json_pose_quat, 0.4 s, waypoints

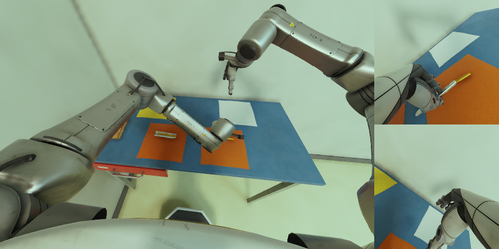R 670 -127 465, 0 0 -100, 100 0 0, 104, tips 9 -10 133, 25 112 135, 6 113 135, -11 113 131. L 557 -123 192, -1 0 -100, -100 4 1, 6, tips 17 -40 134, 25 -62 135, 6 -61 136, -11 -60 131. Base. Head 6 50. Camera 134 6 794, 63 7 -77, 11 -99 0
{"right": {"position": [0.670, -0.127, 0.465], "rotation": [0.001, -0.707, -0.707, 0.001], "gripper": 0.104, "thumb": [0.009, -0.010, 0.133], "index": [0.025, 0.112, 0.135], "middle": [0.006, 0.113, 0.135], "ring": [-0.011, 0.113, 0.131]}, "left": {"position": [0.557, -0.123, 0.192], "rotation": [0.002, 0.693, -0.721, -0.005], "gripper": 0.006, "thumb": [0.017, -0.040, 0.134], "index": [0.025, -0.062, 0.135], "middle": [0.006, -0.061, 0.136], "ring": [-0.011, -0.060, 0.131]}, "base": [0.000, 0.000, 0.000], "head": [0.106, 0.874]}

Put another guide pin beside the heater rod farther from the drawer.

{"right": {"position": [0.670, -0.126, 0.465], "rotation": [0.000, -0.707, -0.707, 0.000]}, "left": {"position": [0.549, -0.171, 0.172], "rotation": [-0.007, 0.683, -0.730, -0.010], "gripper": 0.000, "thumb": [0.018, -0.067, 0.123], "index": [0.023, -0.047, 0.129], "middle": [0.006, -0.049, 0.130], "ring": [-0.011, -0.059, 0.131]}, "head": [0.107, 0.874]}
